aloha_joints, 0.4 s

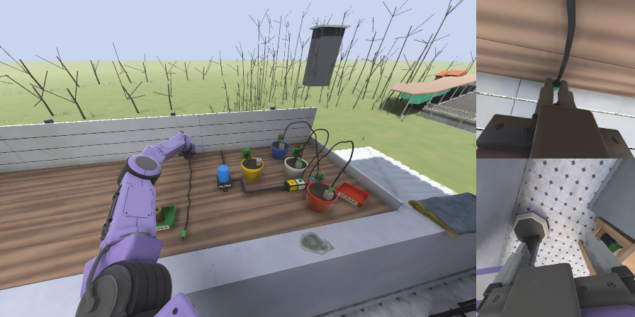R joints 159 -17 -58 79 72 -128 -4, 408 -422 374, 0 0 -100, 0 -100 0, 94. L joints 117 66 29 41 96 45 15, 535 820 38, 39 50 -77, -80 61 -1, 12. Torso joints 732. Base. Head 41 33. Camera 118 60 548, 63 56 -54, 66 -75 0
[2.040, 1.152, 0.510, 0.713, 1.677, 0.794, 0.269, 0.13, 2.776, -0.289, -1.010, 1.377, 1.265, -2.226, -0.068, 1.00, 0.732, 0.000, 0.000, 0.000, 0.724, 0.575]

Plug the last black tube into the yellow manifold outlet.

[2.454, 1.176, 0.436, 0.799, 1.553, 1.205, 0.152, 0.00, 2.775, -0.288, -1.010, 1.376, 1.265, -2.226, -0.068, 1.00, 0.732, 0.000, 0.000, 0.000, 0.721, 0.575]
